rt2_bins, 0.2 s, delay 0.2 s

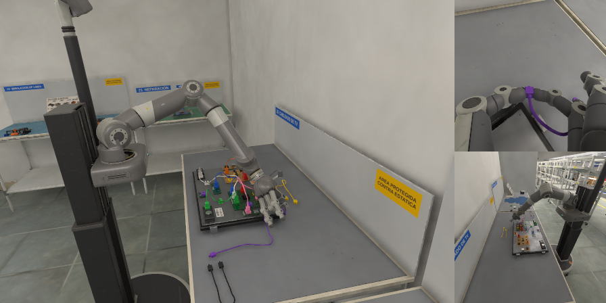R 709 -240 57, 41 -57 -71, -64 -73 22, 9, tips 0 -19 157, 30 98 174, 0 14 159, -30 98 175. Base. Camera 302 -1188 739, 18 92 -36, 98 -21 -6

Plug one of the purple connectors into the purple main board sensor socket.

0 125 127 139 142 140 145 255 128 128 128 128 127 128 128 128 128 128 128 128 128 128 128
